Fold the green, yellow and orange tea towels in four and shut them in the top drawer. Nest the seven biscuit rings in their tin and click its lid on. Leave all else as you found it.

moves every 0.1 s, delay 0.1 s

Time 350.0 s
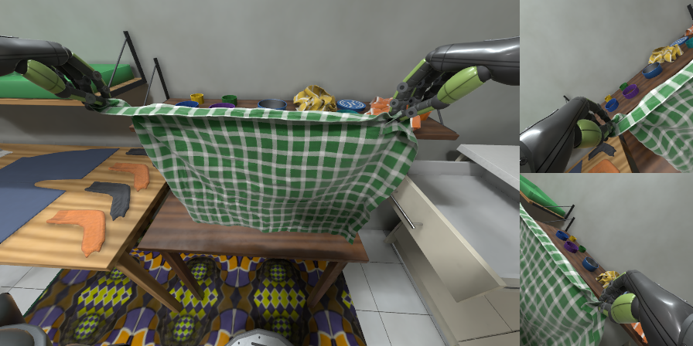C540 R561528322485590540468457585000t517543625i523556625m506552626r487549622l472550609e627544253 L422528331508590542484543411000t522443619i521429625m504457622r487446621l472444609e375558275 E510540

R498500479495500498500e500494496 L499499480495490500500e499485499
R499502480495500498500 L499501480495490500500e502489502
R499501480495500498500 L499501480494490501500e501488501
R499501481495500498500 L499501481494491501500e498484492
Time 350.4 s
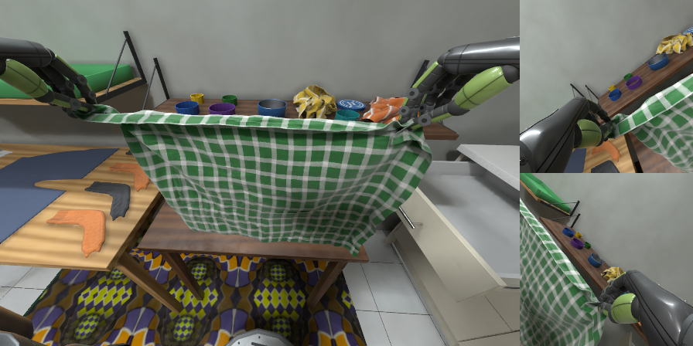C540 R560528313487593534467464587000t517543625i523556625m506552626r487549622l472550609e628541251 L421528322502593537497537407000t522443619i521429625m504457622r487446621l472444609e374553274 E510540

R500501484495500498500 L499501484495493500500e496484485
R500501486496500498500 L499501487496494500500e495486483
R500501488497500499500 L499501489496494500500e496487485
R500501490497500499500 L499501490497495500500e497489486
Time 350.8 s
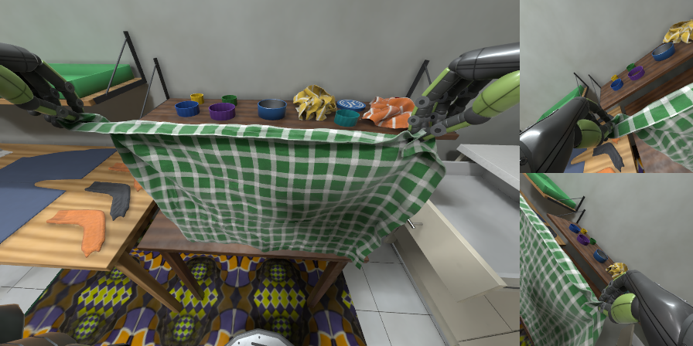C540 R559529307490595528466470589000t517543624i523556625m506552626r487549622l472550609e627539250 L421529316498595531507531405000t522443619i521429625m504457622r487446621l472444609e373546269 E510540

R500502491497500499500 L499501491497496500500e497492488
R500501494498500499500 L499500494498497500500e499494493
hold
hold
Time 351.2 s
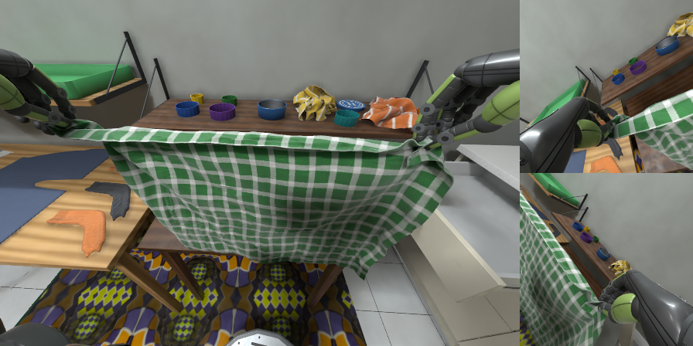C540 R559530302491596525466473590000t517543624i523556625m506552626r487549622l472550609e628539250 L421529312496596526513527405000t522443619i521429625m504457622r487446621l472444609e372543265 E510540

hold
hold
hold
hold
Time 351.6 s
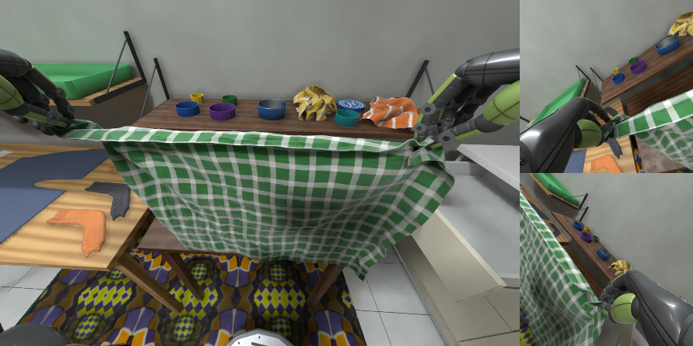C540 R559530302491596525466474590000t517543624i523556625m506552626r487549622l472550609e628539250 L421529311496596526514527405000t522443619i521429625m504457622r487446621l472444609e372542265 E510540

hold
hold
hold
hold
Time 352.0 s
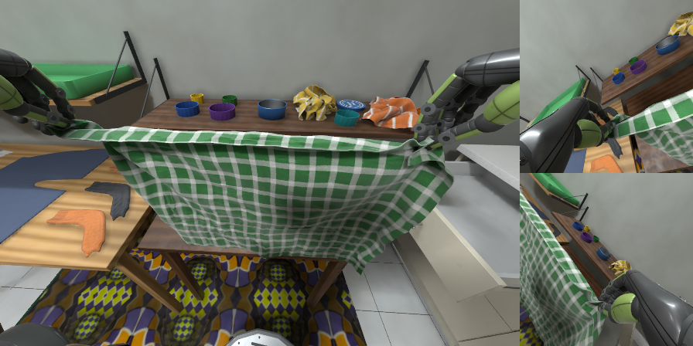C540 R559530302491596525466474590000t517543624i523556625m506552626r487549622l472550609e628539250 L421529311496596526514526405000t522443619i521429625m504457622r487446621l472444609e372542265 E510540

hold
hold
hold
hold
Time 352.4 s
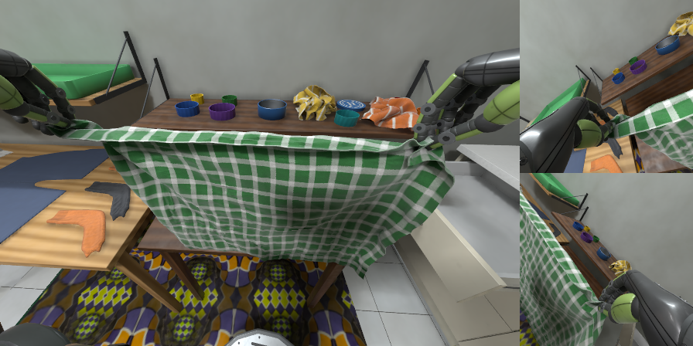C540 R559530302491596525466474590000t517543624i523556625m506552626r487549622l472550609e628539250 L421529311496596526514526405000t522443619i521429625m504457622r487446621l472444609e372542265 E510540

hold
hold
hold
hold
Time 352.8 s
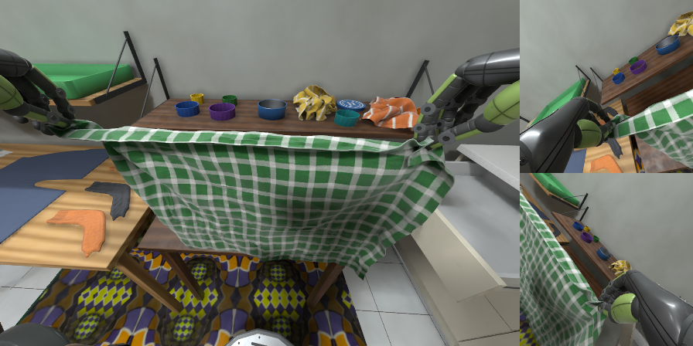C540 R559530302491596525466474590000t517543624i523556625m506552626r487549622l472550609e628539250 L421529311496596526514526405000t522443619i521429625m504457622r487446621l472444609e372542265 E510540

hold
hold
hold
hold
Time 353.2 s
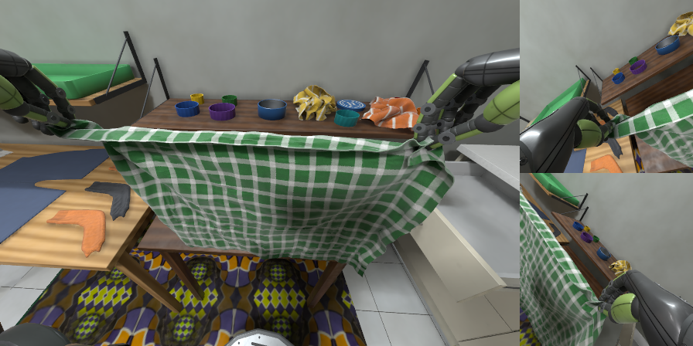C540 R559530302491596525466474590000t517543624i523556625m506552626r487549622l472550609e628539250 L421529311496596526514526405000t522443619i521429625m504457622r487446621l472444609e372542265 E510540

hold
hold
hold
hold
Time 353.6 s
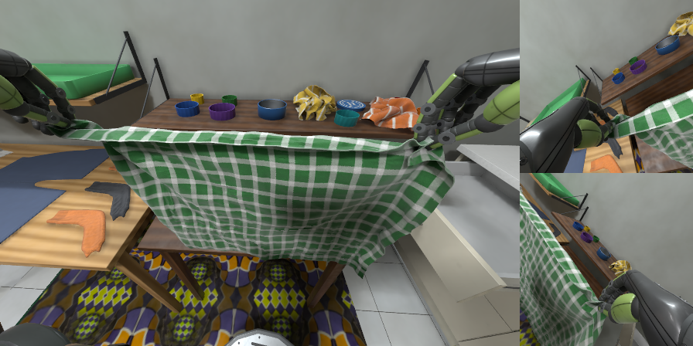C540 R559530302491596525466474590000t517543624i523556625m506552626r487549622l472550609e628539250 L421529311496596526514526405000t522443619i521429625m504457622r487446621l472444609e372542265 E510540

hold
R501505501 L500505501500502500500
R501511502 L500511502500505500500
R501518503 L500518502500508500500
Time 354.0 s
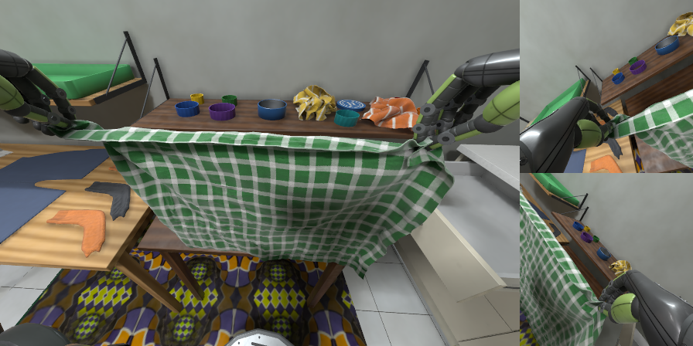C540 R559530302491596525466474590000t517543624i523556625m506552626r487549622l472550609e628539250 L421530312497596526513527404000t522443619i521429625m504457622r487446621l472444609e372543264 E510540

R500523504499501500500 L501522503499511500500
R500527504499502500500 L501526504499513500500
R500529504 L501528504500514500500
R499530504500501500500 L501529504500514500500
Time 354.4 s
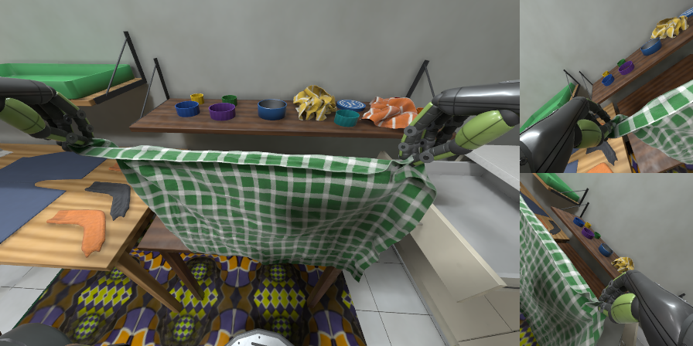C540 R559538304491597524467474591000t517543624i523556625m506552626r487549622l472550609e629544247 L421538313500597526501526403000t522443619i521429625m504457622r487446621l472444609e369552258 E510540

R499531505500501500500 L501531505500514500500
R500533509500501500500 L502533509500513499500
R501535512500501500500 L502535513501511499500e501523478
R502534516501501500500 L502535517501509500500
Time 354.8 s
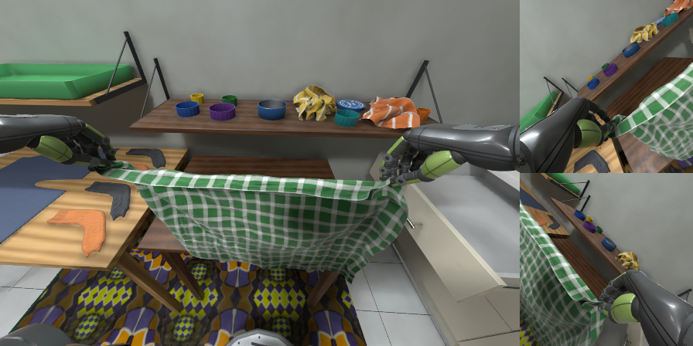C540 R558551306492597524468474591000t517543624i523556625m506552626r487549622l472550609e631550244 L422551315505597525481525405000t522443619i520429625m504457622r487446621l472444609e368563247 E510540

R501533519 L502533519501507500500
R502532522 L502532521
R502531523501501501500 L502531523502501499500
R503530524502501501500 L502530524
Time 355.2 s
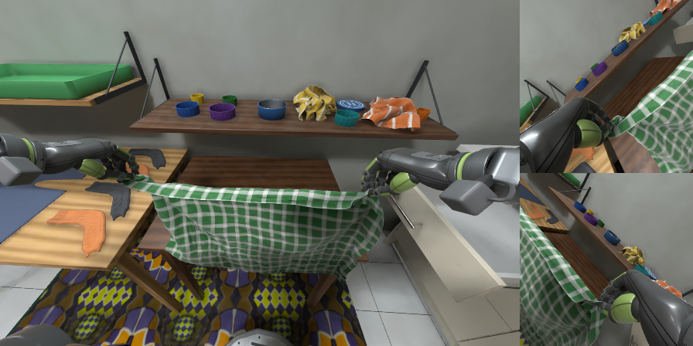C540 R559568315492596525469474591000t517543624i523556625m506552626r487549622l472550609e632556243 L423568324508597525469526408000t521443619i520429625m504457622r487446621l472444609e368567241 E510540

R502529524502500500500e499509504 L501529525502500500500
R502529524502500500500e498510506 L501529525502500500500e500497507
R503528526503500501500 L502529526503500499500
R503528527503500501500 L502527527504500499500
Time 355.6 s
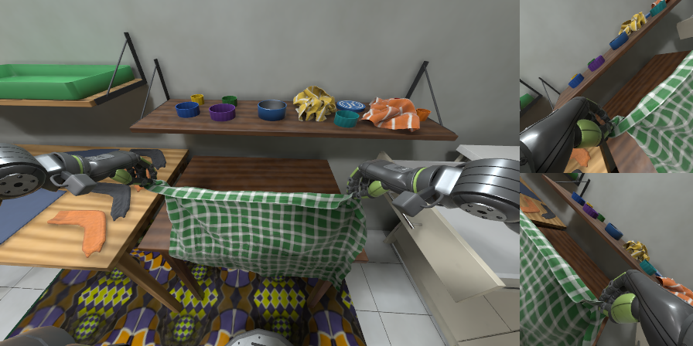C540 R559581326491596527470471591000t517543624i523556625m506552626r487549622l472550609e631561245 L423582334509596527469528409000t521443619i520429625m504457622r487446621l472444609e368566241 E510540

R503526527503500501500 L502525527504500499500
R503525528504500501500 L502525528504499499500
R503523529505500501500 L502523529504499498500
R503522530506500502500 L501522530505500498500
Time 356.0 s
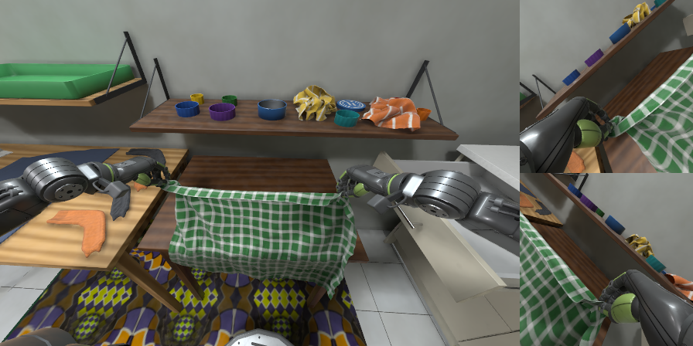C540 R560593338489594531470467590000t517543624i523556625m506552626r487549622l472550609e629567249 L424593347511594532470533411000t521443619i520429625m504457622r487446621l472444609e368563248 E510540

R503521530506500502500 L501521531506500498500
R504521531506500502500 L501520531507499498500
R503520531506501502500 L501519531507499498500
R503519531506501502500e490513514 L502519531506500499500
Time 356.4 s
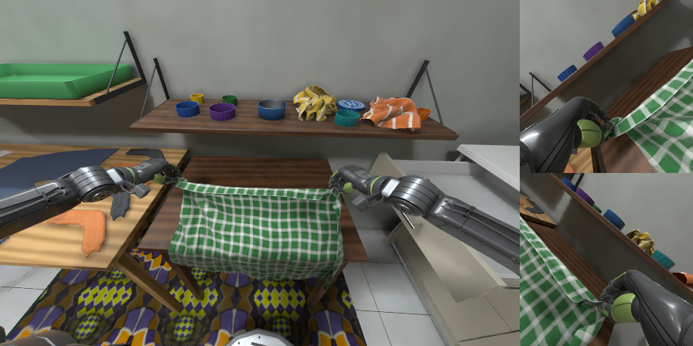C540 R561602352487591539471459586000t517543624i522556625m506552626r487549622l472550609e625574254 L425602361514591539471541414000t521443619i520429625m504457622r487446621l472444609e369558258 E510540

R503518532507500502500 L502519532506500499500
R504517532507500502500 L501517532506500498500
R504517532507500502500 L502515533507500498500
R504513534507500502500 L502512534507499498500
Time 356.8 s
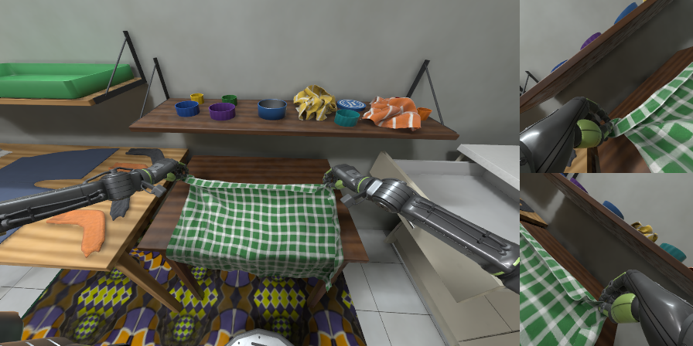C540 R562611366484587547473451583000t517543625i522556625m506552626r487549622l472550609e620580261 L426611375516587546472549418000t521443619i520429625m504457622r487446621l472444609e373556272 E510540

R504511535507500502500 L502511534507499498500
R503508535507501502500 L502508535508500498500
R504507535507501502500 L503507535508500498500
R504506533507500502500 L502506533507500498500
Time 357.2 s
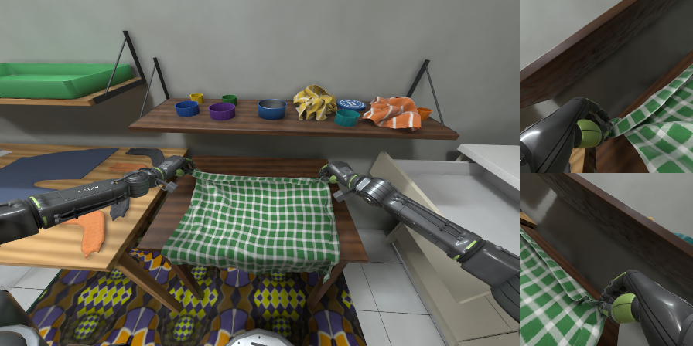C540 R563616382482581555474442577000t517543624i522556625m506552626r487549622l472550609e613585269 L427616391519581555474558423000t521443619i520429625m504457622r487446621l472444609e379567281 E510540

R504504530507500502500 L502504530506500498500
R503503524505501501500 L502503523505499499500
R502502517503501501500 L502501517504499499500
R501500508502500501500 L501498509
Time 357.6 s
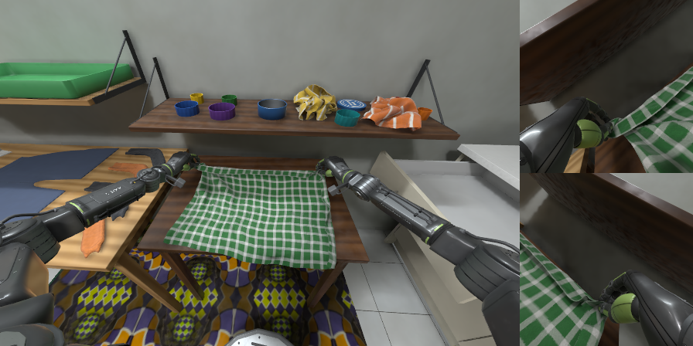C540 R564618395480576562476435572000t517543624i522556625m506552626r487549622l472550609e604584277 L428619404521576561475565428000t521443619i520429625m504457622r487446621l472444609e387581287 E510540

hold
hold
L501498498
hold
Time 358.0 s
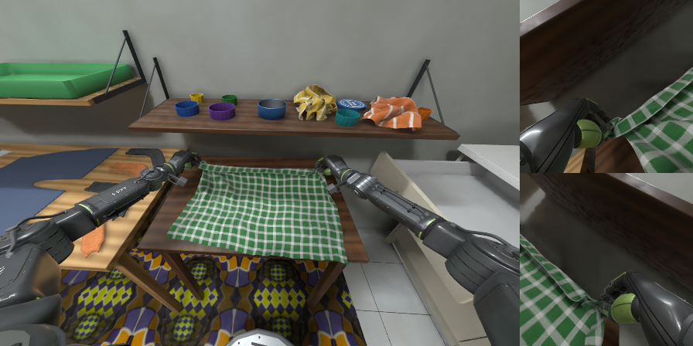C540 R564619398479575563477434571000t517543624i522556625m506552626r487549622l472550609e603584280 L428619407522575563476566429000t521443619i520429625m504457622r487446621l472444609e389584289 E510540

R501499499
hold
hold
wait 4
R502501509502500500500 L501499501
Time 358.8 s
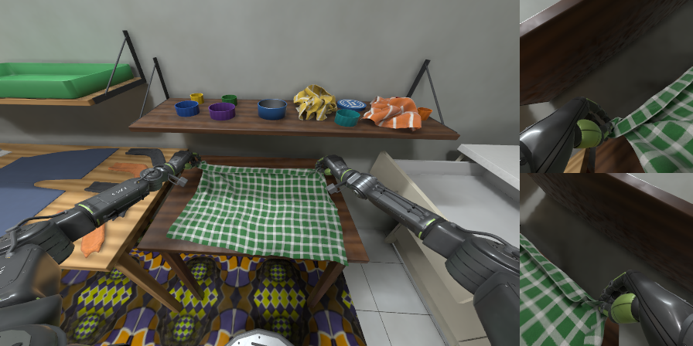C540 R564619398479575563477434571000t517543624i522556625m506552626r487549622l472550609e602584280 L428619407522575563476566429000t521443619i520429625m504457622r487446621l472444609e389584288 E510540

R502503520503501501500 L502499504501500500500
R502503525503501501500 L502500505
R502502523 L502500504
R502498513502500500500 L501499502
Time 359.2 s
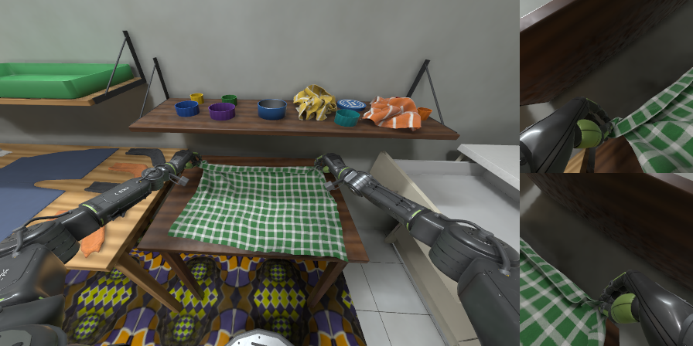C540 R565620405479573565478431569000t517543624i522556625m506552626r487549622l472550609e595581286 L428620408522574563476567430000t521443619i520429625m504457622r487446621l472444609e391585289 E510540

hold
hold
hold
L501498499
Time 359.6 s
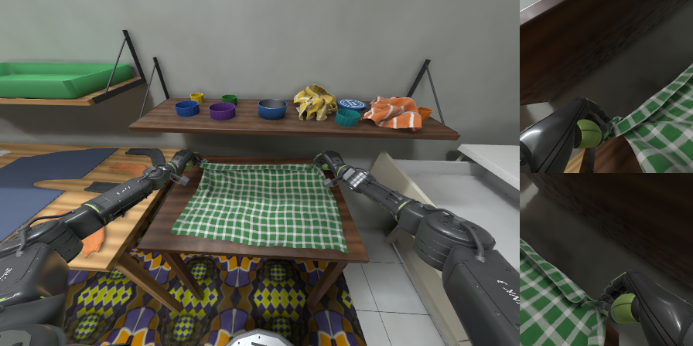C540 R565620409479572566477430568000t517543624i522556625m506552626r487549622l472550609e590579290 L429620409522574563476567430000t521443619i520429625m504457622r487446621l472444609e392586290 E510540

hold
hold
R500499498
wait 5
R500497492499500500500 L501495495500500501500
R500494486498500500500 L501492491499500501500
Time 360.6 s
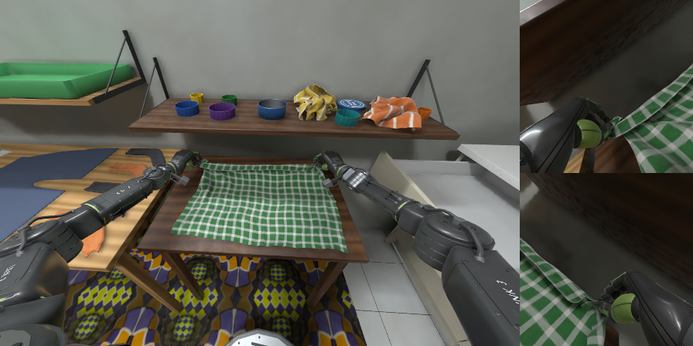C540 R565620409479572566478430568000t517543624i522556625m506552626r487549622l472550609e590579290 L429620409522574563476567430000t521443619i520429625m504457622r487446621l472444609e392586290 E510540

R501490479497500499500 L501488486498500501500
R500486474496500499500 L501486483497500501500
R499484471495500499500 L500485481496500501500
R498484469494500498500 L500485479495500502500
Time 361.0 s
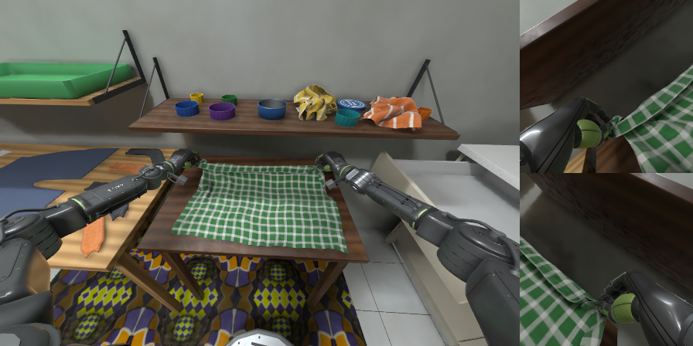C540 R565617401480575563477434571000t517543624i522556625m506552626r487549622l472550609e601580283 L429616404520576561475565428000t521443619i520429625m504457622r487446621l472444609e386577288 E510540

R498485468494500498500 L500486479495500502500
R499487467494500498500 L500488478495500502500
R499489467493499498500 L500491476493500502500
R498492467492499498500e518482486 L500493474492500502500
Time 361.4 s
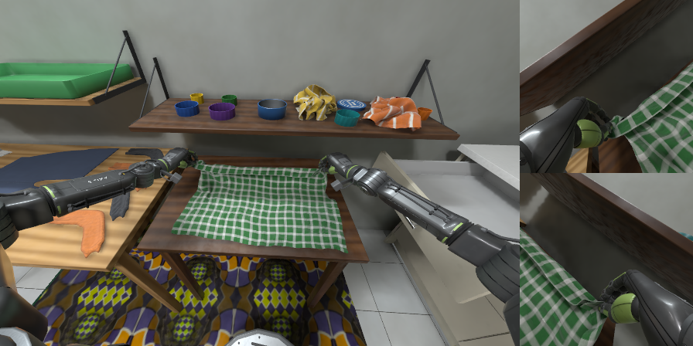C540 R564611388483581556475441577000t517543624i522556625m506552626r487549622l472550609e611580273 L429610395518581556474559424000t521443619i520429625m504457622r487446621l472444609e381562285 E510540

R498496467491500498500 L500496473492500503500
R499499467490500498500 L501500473491500503500
R499502467490500497500 L501502472490500503500
R499503467490500497500 L500503472490500504500e498481492
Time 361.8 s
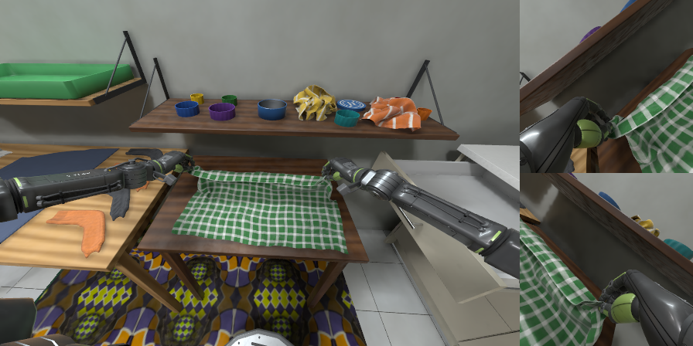C540 R564610374485588545473452584000t517543624i523556625m506552626r487549622l472550609e618574267 L428610384515588546472548417000t521443619i520429625m504457622r487446621l472444609e378550281 E510540

R498505467490500497500 L500504472490500504500e496492490
R498506468490500497500 L500507472490500503500e493501487
R499509469490500497500 L501510472490501503500e494504489
R499512471490499497500 L501513473490501503500e495508491
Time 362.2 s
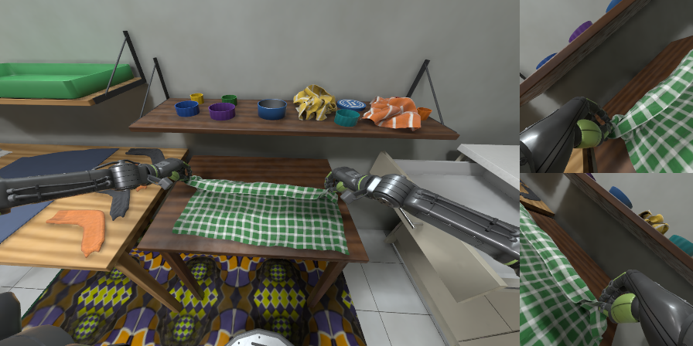C540 R563613359490594532471466590000t517543624i523556625m506552626r487549622l472550609e622571262 L428612372510594532470534411000t521443619i520429625m504457622r487446621l472444609e376546276 E510540

R499517472490499497500 L501517475491500503500e496511493
R499520475491500498500 L501519477492500503500e497511495
R500523476492500498500 L500522478492500503500e497512496
R500523477493500497500 L500523479492500503500e498510498
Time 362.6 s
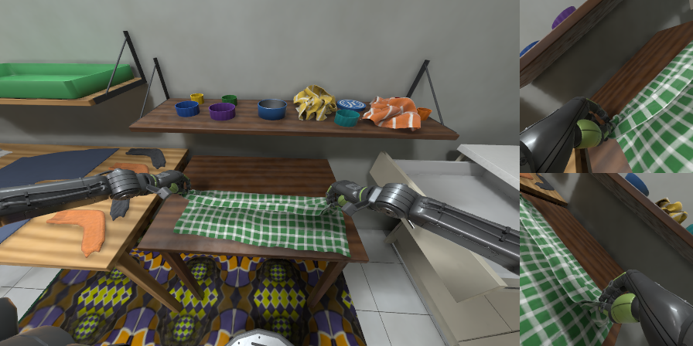C540 R563620347494598519470480593000t517543624i523556625m506552626r487549622l472550609e624570258 L428620361506598519469520407000t521443619i520429625m504457622r487446621l472444609e374550272 E510540

R500521480493500498500 L500521481493500503500e499509500
R500520482494500498500 L501519484494500502500e499506500
R500516485495500498500 L501515487495500501500e499506501
R500511489496500499500 L501510490497500501500e499504500
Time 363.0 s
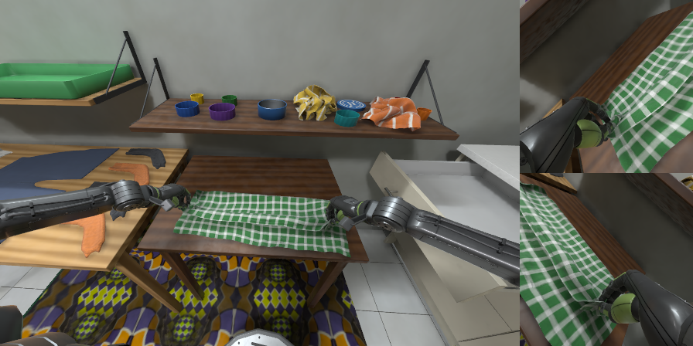C540 R563630339497600509469491595000t517543624i523556625m506552626r487549622l472550609e625572257 L428630353502600509468509406000t521443619i520429625m504457622r487446621l472444609e373554271 E510540

R500505494 L500505494e500502500
R500501497 L500501497e500501500
hold
hold
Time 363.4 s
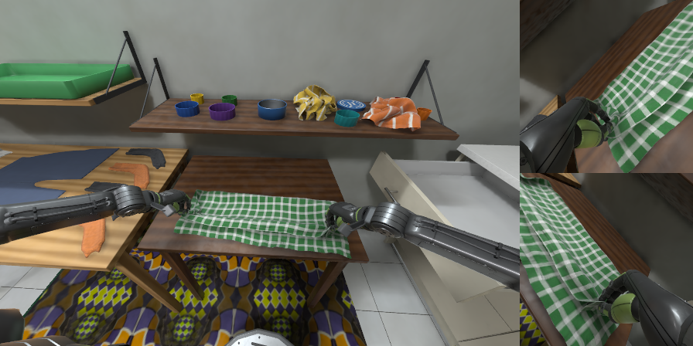C540 R563633336498600505469495595000t517543624i523556625m506552626r487549622l472550609e625573256 L428633350502600506468506405000t521443619i520429625m504457622r487446621l472444609e373555271 E510540

hold
hold
R501499500 L500499500
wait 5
R501507497499500499500 L500506498498500501500
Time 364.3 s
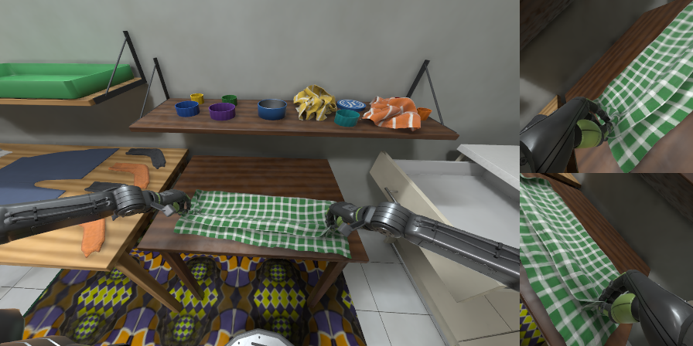C540 R563633336498600505469495595000t517543624i523556625m506552626r487549622l472550609e625573256 L428633350502600506468506405000t521443619i520429625m504457622r487446621l472444609e373555271 E510540

R502515494497500498500 L499514496497501501500e502504506
R502519492496500499500e499505500 L499518495496501501500e502507505
R502517492497500499500e498503501 L499516494496500501500e502507504
R501509495 L499509496
